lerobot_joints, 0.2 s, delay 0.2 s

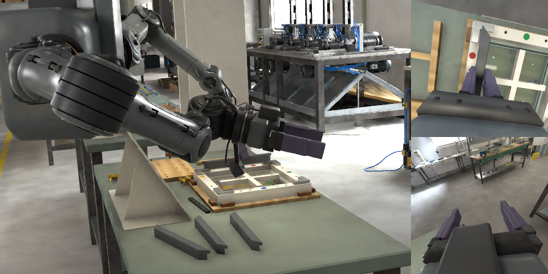R joints 92 59 -122 136 40 -73 68, 536 -202 330, 97 0 -26, 0 -100 0, 94. L joints 23 106 -68 93 -27 5 -69, 314 714 96, 32 14 -94, 39 -92 0, 21. Torso joints 524. Base. Camera 508 -1308 575, -15 97 -20, 99 14 -6
{"right_j1.pos": 91.6, "right_j2.pos": 58.9, "right_j3.pos": -121.8, "right_j4.pos": 136.3, "right_j5.pos": 39.9, "right_j6.pos": -72.9, "right_j7.pos": 67.5, "right_grip.pos": 100, "left_j1.pos": 23.4, "left_j2.pos": 105.7, "left_j3.pos": -67.8, "left_j4.pos": 92.8, "left_j5.pos": -26.6, "left_j6.pos": 5.3, "left_j7.pos": -68.6, "left_grip.pos": 22, "t1.pos": 524.2, "forward.pos": 0.0, "left.pos": 0.0, "turn_left.pos": 0.0}

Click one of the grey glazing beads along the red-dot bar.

{"right_j1.pos": 91.6, "right_j2.pos": 58.9, "right_j3.pos": -121.8, "right_j4.pos": 136.3, "right_j5.pos": 39.9, "right_j6.pos": -72.9, "right_j7.pos": 67.5, "right_grip.pos": 100, "left_j1.pos": 23.1, "left_j2.pos": 104.5, "left_j3.pos": -67.3, "left_j4.pos": 91.8, "left_j5.pos": -27.4, "left_j6.pos": 5.6, "left_j7.pos": -68.9, "left_grip.pos": 0, "t1.pos": 524.2, "forward.pos": 0.1, "left.pos": 0.1, "turn_left.pos": 0.0}
